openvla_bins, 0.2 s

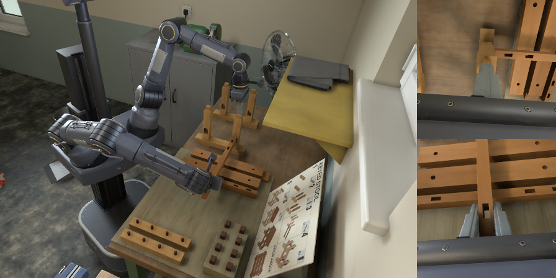R 16 162 1140, 24 11 97, 93 27 -26, 20. L 140 -125 1275, 5 80 59, -38 56 -73, 0. Base. Camera 928, 5 -78 -62

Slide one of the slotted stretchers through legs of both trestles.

131 124 132 128 128 128 0 128 128 127 128 128 128 0 128 128 128
